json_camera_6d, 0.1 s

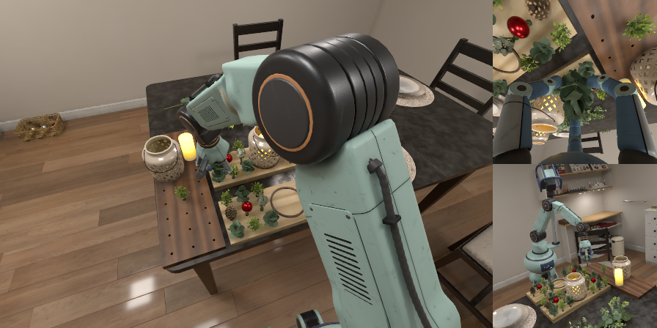R -90 4 730, 7 46 88, -71 -60 37, 45, tips 0 -31 146, 25 15 146, -27 16 146. Base. Head -18 48. Camera 737, 0 -67 -74
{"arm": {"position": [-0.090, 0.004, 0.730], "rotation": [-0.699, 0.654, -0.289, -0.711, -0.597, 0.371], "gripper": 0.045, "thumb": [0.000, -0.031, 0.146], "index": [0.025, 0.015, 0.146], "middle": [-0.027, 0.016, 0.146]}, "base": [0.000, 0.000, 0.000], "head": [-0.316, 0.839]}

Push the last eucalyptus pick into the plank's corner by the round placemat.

{"arm": {"position": [-0.037, -0.005, 0.738], "rotation": [-0.622, 0.707, -0.336, -0.781, -0.531, 0.328], "gripper": 0.030, "thumb": [0.000, -0.019, 0.142], "index": [0.010, 0.006, 0.140], "middle": [-0.011, 0.005, 0.139]}, "base": [0.000, 0.000, 0.000], "head": [-0.316, 0.839]}
